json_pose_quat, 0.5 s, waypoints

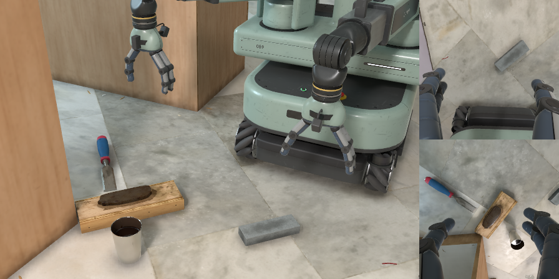R 478 -392 328, 0 0 -100, 12 99 0, 105, tips 0 -62 146, 12 60 147, -12 60 147. L 542 80 262, 0 0 -100, 0 -100 0, 126, tips 0 75 145, 12 -74 147, -12 -74 147. Camera 1444 253 830, -78 -38 -51, -44 90 0
{"right": {"position": [0.478, -0.392, 0.328], "rotation": [0.001, -0.062, -0.998, -0.001], "gripper": 0.105, "thumb": [0.000, -0.062, 0.146], "index": [0.012, 0.060, 0.147], "middle": [-0.012, 0.060, 0.147]}, "left": {"position": [0.542, 0.080, 0.262], "rotation": [0.001, 1.000, 0.000, 0.001], "gripper": 0.126, "thumb": [0.000, 0.075, 0.145], "index": [0.012, -0.074, 0.147], "middle": [-0.012, -0.074, 0.147]}}

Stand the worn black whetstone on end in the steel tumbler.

{"right": {"position": [0.534, -0.383, 0.237], "rotation": [0.003, -0.253, -0.967, -0.006], "gripper": 0.078, "thumb": [0.000, -0.049, 0.146], "index": [0.012, 0.046, 0.147], "middle": [-0.012, 0.046, 0.147]}, "left": {"position": [0.498, 0.166, 0.261], "rotation": [0.000, 1.000, 0.000, 0.000]}}
